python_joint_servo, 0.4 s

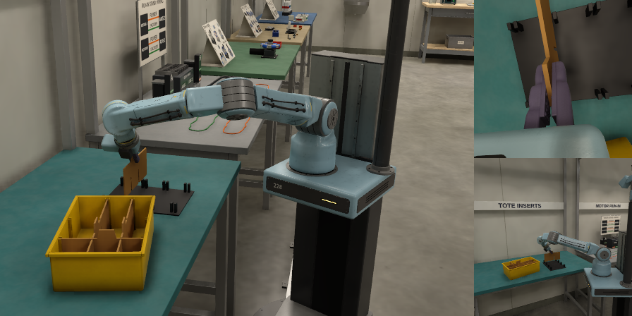R joints -1 71 -68 77 -126 -88 121, 493 -363 136, -52 -26 -81, -45 90 0, 3. Torso joints 583. Camera 1589 809 719, -76 -55 -34, -59 80 3
arm.servo_j([-0.015, 1.234, -1.183, 1.350, -2.203, -1.530, 2.109])
arm.gripper.move(0.003)
torso.move(0.583)

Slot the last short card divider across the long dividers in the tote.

arm.servo_j([-0.075, 1.116, -1.240, 1.293, -2.256, -1.621, 2.033])
arm.gripper.move(0.000)
